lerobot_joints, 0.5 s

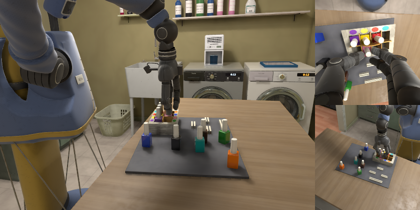R joints -17 129 25 130 -57 30 85, 565 -359 94, 5 13 -99, 33 93 14, 16, tips 0 -20 176, 15 19 178, -15 16 177. Torso joints 488. Base. Camera 506 -1176 348, 1 96 -29, 100 -2 -3
{"j1.pos": -17.4, "j2.pos": 129.1, "j3.pos": 24.8, "j4.pos": 130.0, "j5.pos": -57.1, "j6.pos": 29.9, "j7.pos": 84.6, "grip.pos": 10, "thumb_x.pos": 0.0, "thumb_y.pos": -20.3, "thumb_z.pos": 176.2, "index_x.pos": 15.2, "index_y.pos": 19.2, "index_z.pos": 178.5, "middle_x.pos": -15.2, "middle_y.pos": 16.4, "middle_z.pos": 176.8, "t1.pos": 488.0, "forward.pos": 0.0, "left.pos": 0.0, "turn_left.pos": 0.0}

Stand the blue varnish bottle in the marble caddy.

{"j1.pos": -16.7, "j2.pos": 129.4, "j3.pos": 25.0, "j4.pos": 129.8, "j5.pos": -57.5, "j6.pos": 30.8, "j7.pos": 84.5, "grip.pos": 14, "thumb_x.pos": 0.0, "thumb_y.pos": -22.6, "thumb_z.pos": 176.2, "index_x.pos": 15.2, "index_y.pos": 21.7, "index_z.pos": 178.0, "middle_x.pos": -15.2, "middle_y.pos": 21.4, "middle_z.pos": 177.9, "t1.pos": 488.2, "forward.pos": 0.0, "left.pos": -0.1, "turn_left.pos": 0.0}
